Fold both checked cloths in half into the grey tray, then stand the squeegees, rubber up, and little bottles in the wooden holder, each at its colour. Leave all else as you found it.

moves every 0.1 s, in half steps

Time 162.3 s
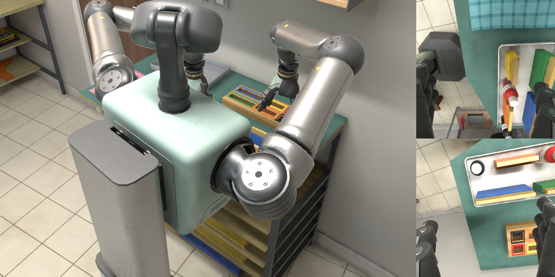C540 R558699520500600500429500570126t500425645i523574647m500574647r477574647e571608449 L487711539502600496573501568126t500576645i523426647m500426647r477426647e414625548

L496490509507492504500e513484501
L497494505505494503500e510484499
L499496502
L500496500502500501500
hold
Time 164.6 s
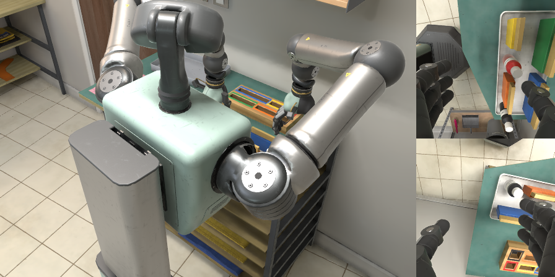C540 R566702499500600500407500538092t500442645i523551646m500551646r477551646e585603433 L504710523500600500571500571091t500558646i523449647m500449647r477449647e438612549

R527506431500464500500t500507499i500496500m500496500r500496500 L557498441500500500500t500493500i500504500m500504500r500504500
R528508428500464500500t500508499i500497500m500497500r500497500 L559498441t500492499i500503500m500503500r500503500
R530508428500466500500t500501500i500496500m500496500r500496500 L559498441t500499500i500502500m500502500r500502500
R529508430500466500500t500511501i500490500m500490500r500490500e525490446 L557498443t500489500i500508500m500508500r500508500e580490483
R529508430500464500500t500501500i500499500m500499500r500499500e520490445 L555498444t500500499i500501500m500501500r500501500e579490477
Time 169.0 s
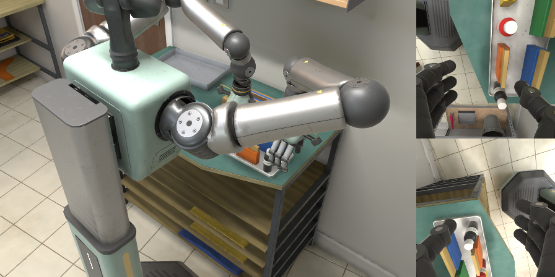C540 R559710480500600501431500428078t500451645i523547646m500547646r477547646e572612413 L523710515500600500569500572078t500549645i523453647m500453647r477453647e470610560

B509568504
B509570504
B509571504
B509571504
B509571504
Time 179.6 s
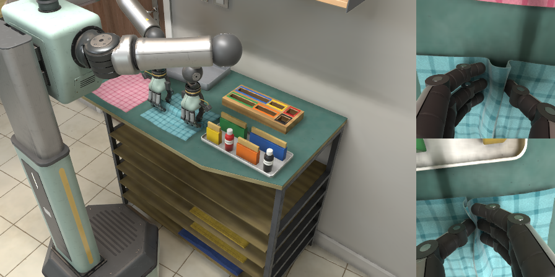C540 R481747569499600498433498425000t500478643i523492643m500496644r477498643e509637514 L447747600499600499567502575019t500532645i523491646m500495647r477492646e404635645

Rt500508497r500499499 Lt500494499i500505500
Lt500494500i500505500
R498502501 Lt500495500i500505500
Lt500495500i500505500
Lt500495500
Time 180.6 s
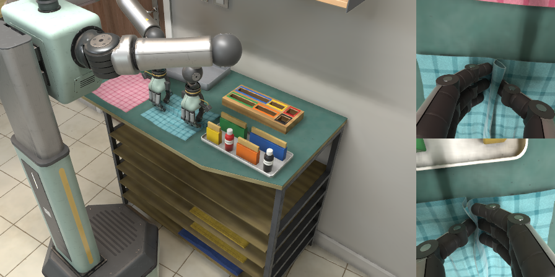C540 R481747570499600498433498425000t500479642i523492643m500496644r477496642e509637514 L447747600499600499567502575004t500520645i523499647m500498648r477492646e404635645

Lt500494500
Lt500494500
Lt500494499
Lt500493499
Lt500492497i500504498m500506497r500503499
Lt500487494i500507497m500509496r500507498
R496496499 L498496499t500481491i500509495m500512494r500509496
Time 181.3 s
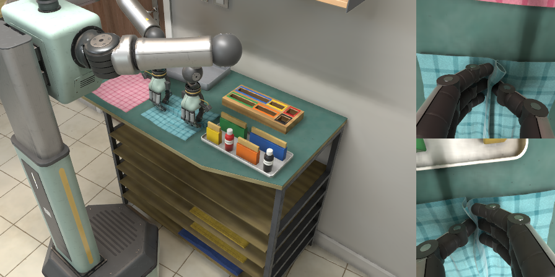C540 R481747570499600498433498425000t500479642i523492643m500496644r477496642e509637514 L447747600499600499567502575000t500514645i523501646m500497648r477494646e404634645

R494486502 L499488498t500482491
R494476502 L499478498r500504498
R494468502 L499468498i500502499
R496462501 L498460499
R496454501 L498452499t500486493
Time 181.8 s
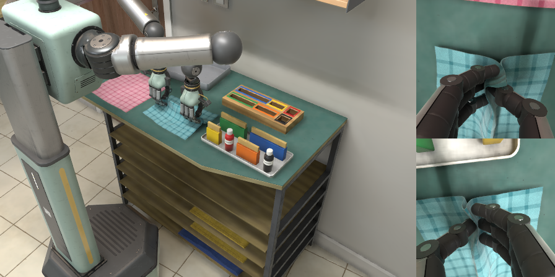C540 R481740570499600498433498425000t500479642i523492643m500497645r477496642e509634513 L448741600499600499567502575000t500511644i523508642m500495648r477501643e403630646

R496454501 L498452499
R496462501 L498460499
R496476501 L498476499
R498488501 L498488499
R498496501
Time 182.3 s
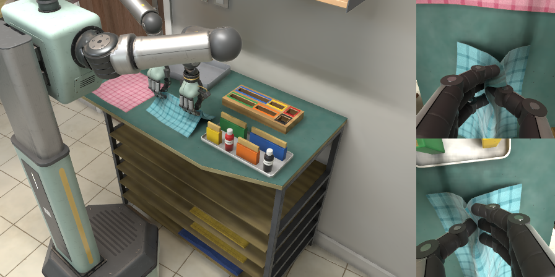C540 R481732570499600498434498425000t500479642i523492643m500497645r477496642e508630511 L448732600499600499567502575000t500511644i523508642m500495648r477501643e402625646

hold
hold
R496478501502500499500 L498480499501498498500
R495456503503498497500 L498458499501496498500
R493434512505494497500e494462491 L494434502503494497500
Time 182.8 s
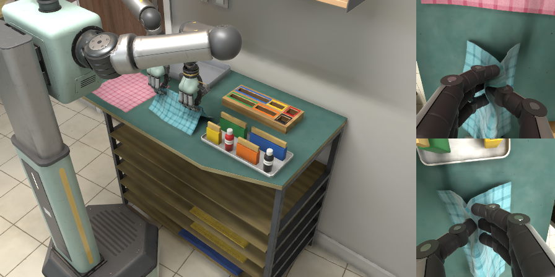C540 R480726571500600500434500424000t500479642i523492643m500497645r477496642e508628510 L448726600500600500565500576000t500511644i523508642m500495648r477501643e401623646

R491420527507492496500 L489420513505494497500
R485426558507492494500e488444540 L482428542507492496500e463446518
R481448582505494495500e485442576 L477450568507492494500
R477474599503496497500e484458593 L474474590505494497500
R477492606503496497500 L473492600503496497500
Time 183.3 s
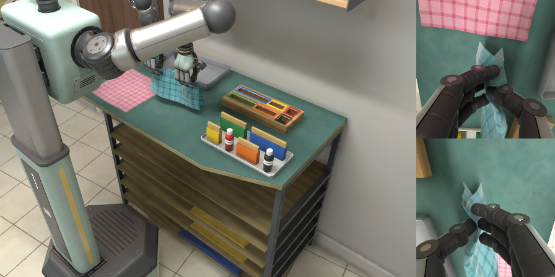C540 R477712588504600505439506421000t500479642i523492643m500497645r477496642e504614523 L444712613504600505560494580000t500510644i523508642m500495648r477501643e389611653

R477500606503496497500 L473500600503496497500
R476500602505496497500 L472500597504496499500
R475500600505496497500 L472500597504496499500
R476500602506496498500 L472500597505496497500
R482506602505496497500e463504585 L478506597505496497500e450502528
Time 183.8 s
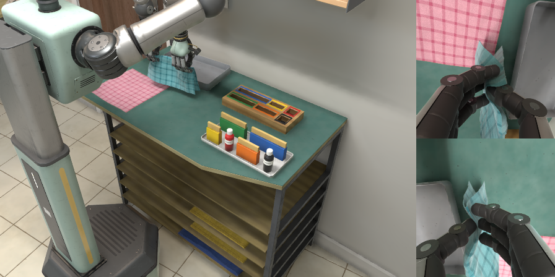C540 R471713620506599508443510419000t500479642i523492643m500497645r477496642e497614550 L437713644506599509557489582000t500510644i523508642m500495648r477501643e373611666

R490512594505496497500e462508574 L488514592505498497500e464506520
R503520580507498496500 L501522581505498497500e481516515
R516530566507498496500 L512530567507498496500e499524511
R526538557507500496500e489542536 L525536555507500496500e512528505
R530540550509500495500 L529540548507500496500e521530501
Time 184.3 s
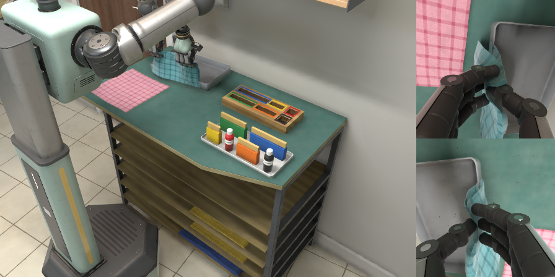C540 R475721641509599513444516419000t500479642i523492643m500497645r477496642e490620566 L440722665509599514555484582000t500510644i523508642m500495648r477501643e368616670

R531540546509500495500 L531540547507500494500e521532501
R530538544507500494500 L530538544507500494500e524530498
R527532540505500495500 L528532542507500496500
R524526537505500497500 L524526537505500497500
R524524535506500498500 L524524535505500497500
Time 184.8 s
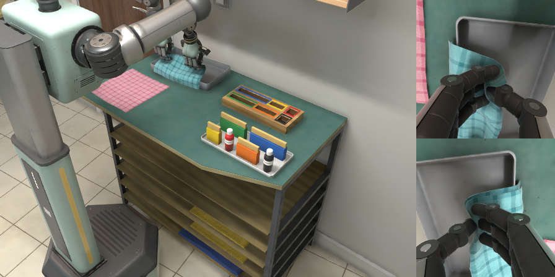C540 R483731653513597518445522419000t500479642i523492643m500497645r477496642e487628573 L448732677512597519555478581000t500510644i523508642m500495648r477501643e374623669

R524524535505500497500 L524524535
R524522535 L524522535503500497500
R522522536503500497500 L524522535503500497500
R519520532 L521520532
R520520528 L518518528501500498500
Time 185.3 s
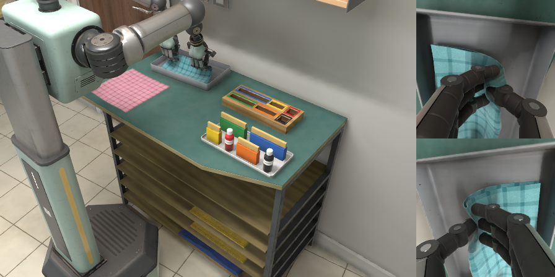C540 R489737662514597521446525420000t500479642i523492643m500497645r477496642e482635579 L454738686514597521554475580000t500510644i523508642m500495648r477501643e380630667

R517518526502500499500 L517516526
R515516525 L517518526
R516514523 L517516524
R513512519 L513512519
R507506511502500499500 L507504511
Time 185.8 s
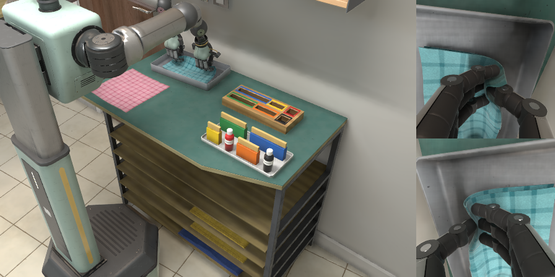C540 R494742670514597521446526420000t500479642i523492643m500497645r477496642e475642585 L460743693515597521554474580000t500510644i523508642m500495648r477501643e384635665

L501500502
hold
hold
hold
hold
R501500496 L499500496
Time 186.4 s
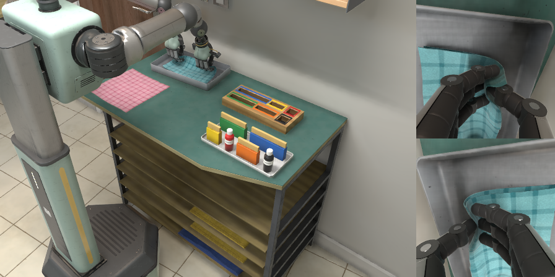C540 R495742670515596522446526420000t500479642i523492643m500497645r477496642e475642585 L460743694515597521554474580000t500510644i523508642m500495648r477501643e385636665

R500500494
hold
hold
hold
Rt500504499i500505502m500500499r500504502 Lt500491495i500495502m500510495r500496501
Rt500492502i500519505m500519504r500522506 Lt500509501i500476506m500489500r500479505
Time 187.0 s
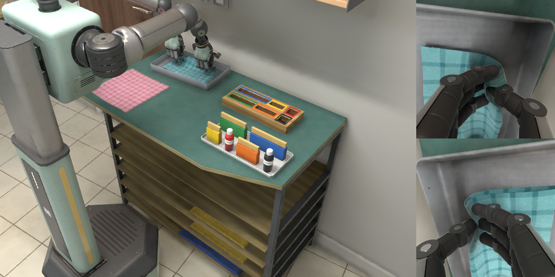C540 R495743670515596522446526420000t500480642i523494643m500498645r477498643e475642585 L460743694515597521554474580000t500510644i523506643m500494648r477499643e385636664

Rt500477503i500541506m500541504r500537506 Lt500531502i500455506m500472500r500467505
Rt500472503i500544503m500546502r500540503 Lt500537502i500454503m500466500r500463503
Rr500528500 Lt500532500i500468499m500473499
Rt500487500i500521498m500519497r500520498 Lt500519499i500481498m500479498r500480499
Ri500513498m500508498
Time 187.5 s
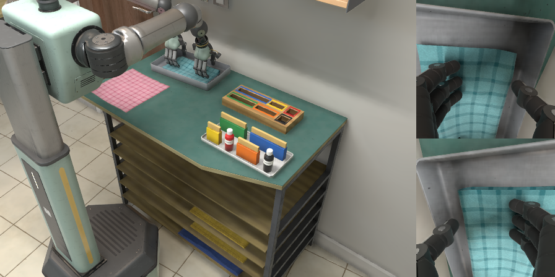C540 R495743670515596522446526420074t500453645i523541647m500545647r477542647e475642585 L460743694515597521554474580070t500546645i523457647m500458648r477458647e385636664

Lr500493499
hold
hold
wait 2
R500498500501500498500 L500496500502500499500
R503496503505500497500 L503494505505500497500
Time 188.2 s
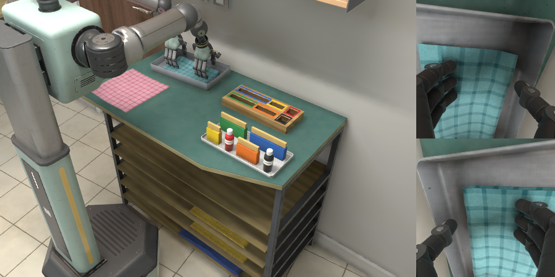C540 R495742670515596522446527420078t500452645i523547646m500547647r477547647e475642585 L460743694515596522554474580078t500548645i523454647m500453647r477453647e385636664

R506496507507500496500 L506492509509500494500
R509494510509500494500 L507492511509500494500
R507494512509498494500 L507492512509500495500
R509490512509500494500 L508490514509498495500
R509488510509500495500 L510488514509500494500
